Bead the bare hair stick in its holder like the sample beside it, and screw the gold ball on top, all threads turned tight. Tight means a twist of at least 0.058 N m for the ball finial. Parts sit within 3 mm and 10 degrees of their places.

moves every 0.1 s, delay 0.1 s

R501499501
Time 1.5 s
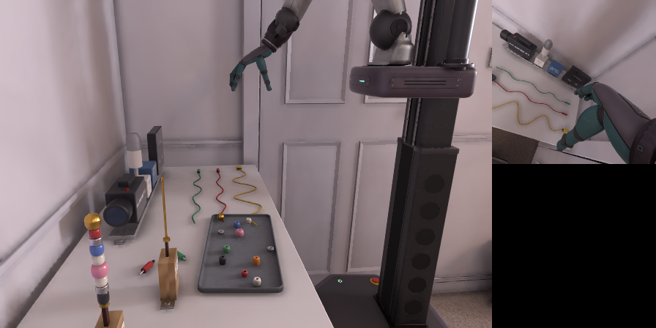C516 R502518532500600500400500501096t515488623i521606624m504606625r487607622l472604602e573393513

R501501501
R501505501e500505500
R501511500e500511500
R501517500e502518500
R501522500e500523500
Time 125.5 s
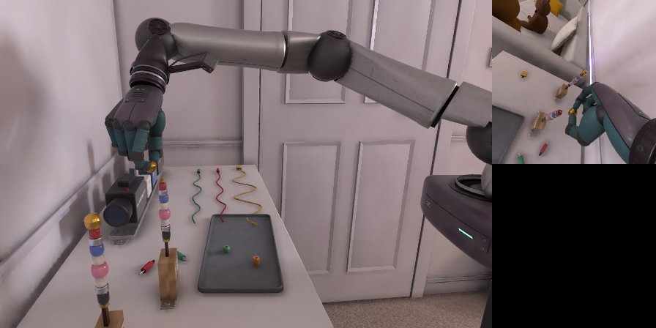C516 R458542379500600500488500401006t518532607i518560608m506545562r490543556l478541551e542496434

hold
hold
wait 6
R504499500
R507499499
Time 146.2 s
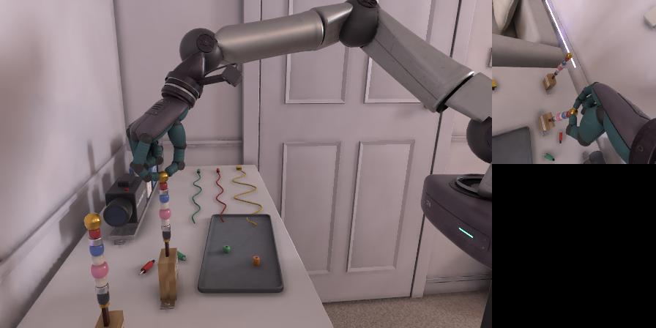C516 R463547380501600501428501431005t517532606i518561608m506543567r491540560l479540554e558475437

R503502501500559501500t501507497i501492497m500500497l500501498
R503501501500558501500t501506497i501492496m500501498r499501498e513464410
R502500501500557501500r499501499l500501499
R502499502500559501500
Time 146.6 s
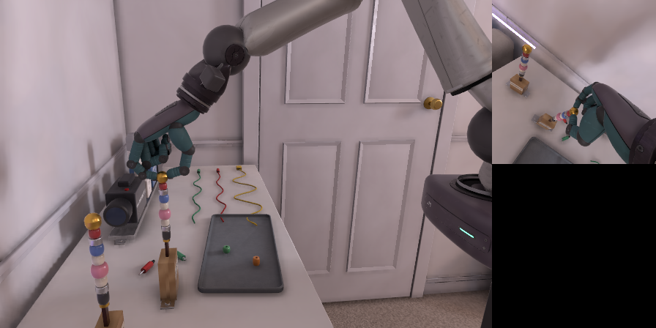C516 R463547380501600500400501495005t517532605i518561608m507544564r490541557l479541552e565455408

R502499501501562501500
R502499500502566501500
R502499499502567501500
R502499499502568501500e464532463
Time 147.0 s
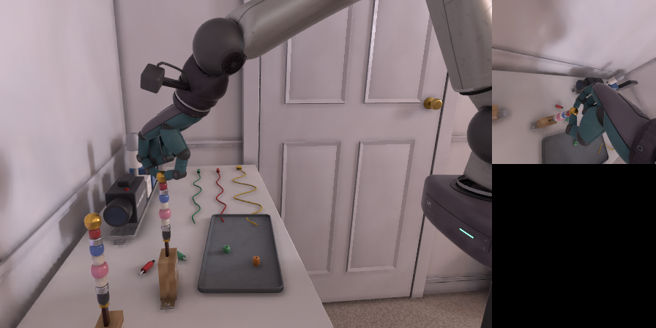C516 R464547380501600499422501562005t517532606i518561608m506544563r490542556l478541551e563454387

R502499499501568500500
R502500499501568500500
R502500498500568499500
R503500497500558499500
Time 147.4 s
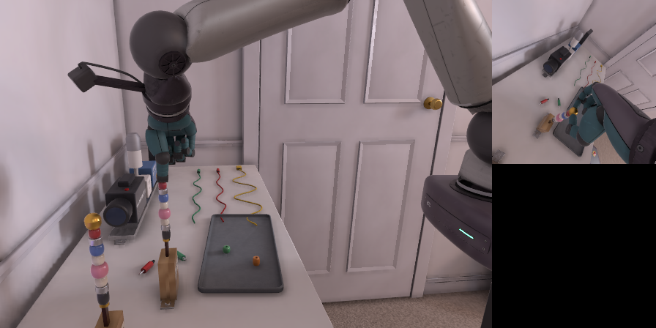C516 R464547380499600499491500600005t517532606i518561608m506544563r490542556l478541551e550466376

R503500498500536499500
R503499499500516499500m500501499r500501499
hold
hold
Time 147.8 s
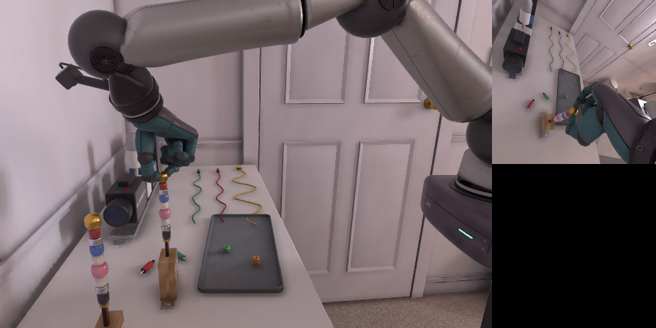C516 R464547380499600500541500591005t518532606i518561608m506545563r490542556l478541551e541479372

hold
Rt501503499i501495498
Rt500501500i500499500
R501500501500499500500t500498500i500502500
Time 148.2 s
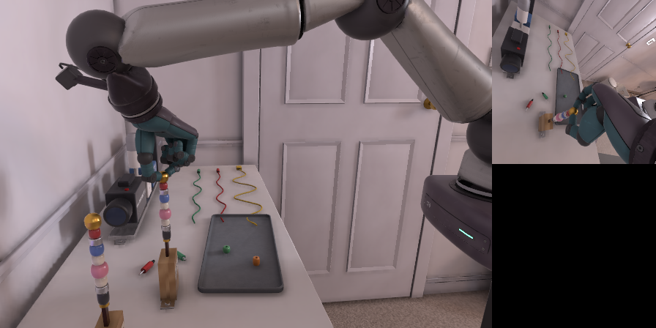C516 R464547379500600500542500591006t518532606i518561608m506545563r490543556l478541551e540479372

R501500501500498500500t500496500i500504500
R502500502500492500500t499494500i499506500m500499502r500499502l500499502
R502499502500483500500t499494500m500498507r500499504l500499503
R502498502500466500500t499497500m500498507l500499503
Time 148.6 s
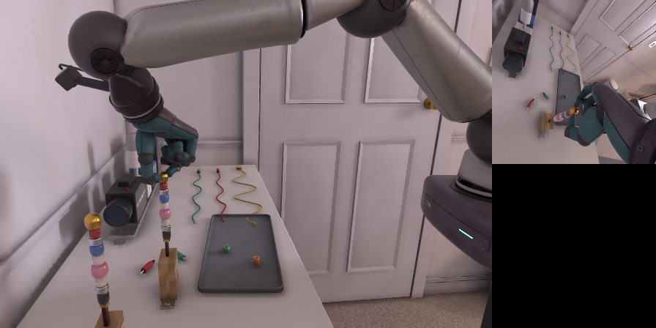C516 R464547380500600500537500593013t517527606i517566608m506545564r490542557l478541552e541479372

R501499502500451500500i500501499m500499507r500499506l501499506e533459512
R501499502500440500500t500501500m500500505
R501499503500435501500m500501504r500499505
R500499502500433501500r500500502
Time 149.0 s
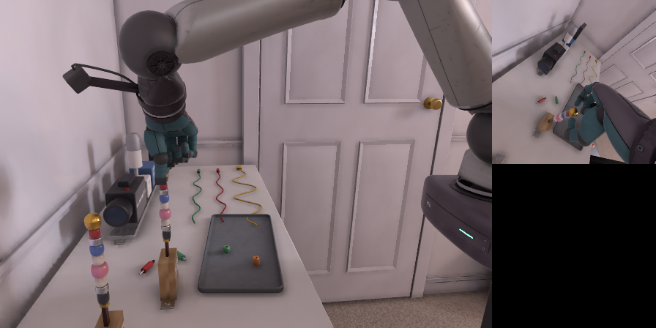C516 R464547380501600500481500598015t517526606i517568607m506543572r490541563l479540558e550466375

R500499502500432501500r500500502l500500501
R500499501500432500500m500500501
R500499501500433500500e521485550
R500499501499437500500
